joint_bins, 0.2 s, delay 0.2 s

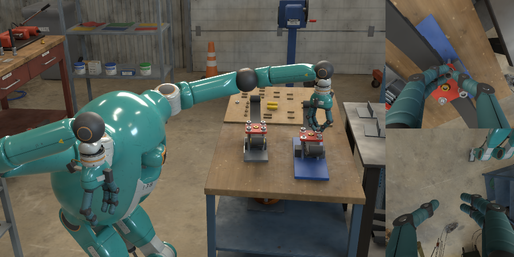R joints 115 136 -62 122 121 -108 -71, 267 -459 233, 0 0 -100, 0 100 0, 40, tips 0 -29 145, 12 28 146, -12 28 146. L joints 108 70 -63 44 -94 102 -22, 624 479 126, 0 1 -100, 93 -37 -1, 6, tips 0 12 145, 12 -9 147, -12 -12 146. Torso joints 382. Base. Camera 896 -1214 886, -40 82 -41, 91 42 -4

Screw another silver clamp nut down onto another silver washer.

128 128 128 128 128 128 128 82 128 128 128 128 128 128 128 128 128 128 128 127 128 128 128 47 0 128 128 128 128 128 128 128 128 128 128 128 128 128
